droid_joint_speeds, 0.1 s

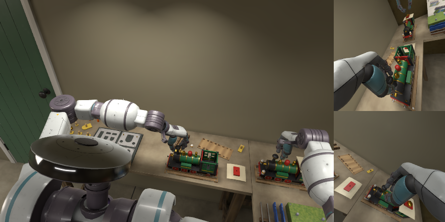R joints 72 101 -42 100 96 -55 3, 601 -683 257, 0 -1 -100, 100 0 0, 16, tips 21 40 153, 34 76 155, 9 76 155. L joints 118 24 -90 116 63 -62 49, 601 -178 179, 1 -1 -100, -64 77 -2, 32, tips 21 -32 154, 34 -84 155, 9 -84 155. Torso joints 443. Base. Camera -212 -284 1115, 75 15 -64, 21 -98 1

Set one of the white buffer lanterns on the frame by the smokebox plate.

[0.00, 0.00, 0.00, 0.00, 0.00, 0.00, 0.00, 0.86, 0.000, 0.000, 0.000, 0.000, 0.000, 0.000, 0.000, 0.000, 0.000, 0.00, 0.00, 0.00, 0.00, 0.00, 0.00, 0.00, 0.68, 0.000, 0.000, 0.000, 0.000, 0.000, 0.000, 0.000, 0.000, 0.000, 0.000, 0.000, 0.000, 0.00]
